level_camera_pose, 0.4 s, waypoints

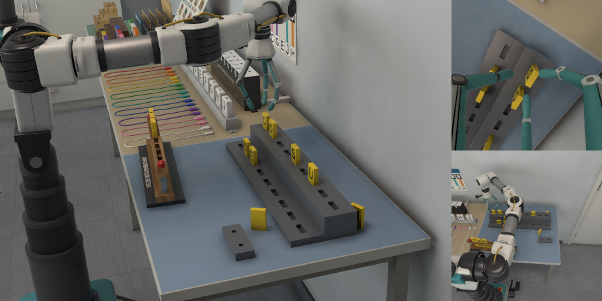R 66 674 1772, -1 100 0, 97 1 25, 46, tips 0 -30 199, 26 14 199, -25 15 199. Base. Camera 813, -3 42 91, 100 6 0
R516668693499600500597501525046t500500500i500500500m500500500 B500500500

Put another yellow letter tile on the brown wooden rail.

R520671694500600500597500525046t500499500
